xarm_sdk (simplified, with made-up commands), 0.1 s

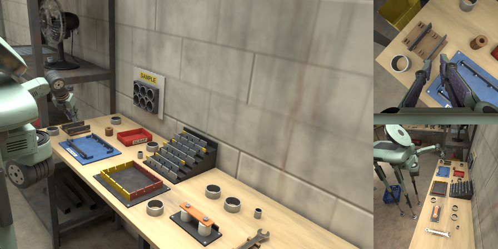R 555 426 112, 40 32 -86, 63 -78 0, 18. Camera -44 -997 697, 65 67 -37, 74 -67 7
arm.set_servo_cartesian([555.4, 426.0, 112.2, 180.0, -30.8, 38.8])
arm.set_gripper_position(127)

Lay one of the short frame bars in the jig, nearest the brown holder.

arm.set_servo_cartesian([566.7, 456.8, 112.2, 180.4, -32.5, 28.6])
